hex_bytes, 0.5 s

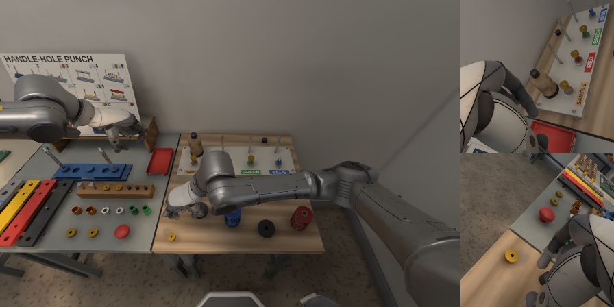R -136 578 252, 0 100 -3, -100 0 -8, 19, tips 16 26 122, 17 76 124, 7 47 80, -11 43 71. L -298 426 414, 0 100 0, -71 0 -71, 12, tips 16 -31 122, 18 -71 123, 7 -47 80, -11 -43 71. Base. Head 0 48. Camera 649, 0 75 67, 100 0 0

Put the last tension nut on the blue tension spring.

96FA50A217FC7CC7F3D02800800800800800800800800800800800800800800800800800800E0F800800800800800800800800800800800800800800800800800
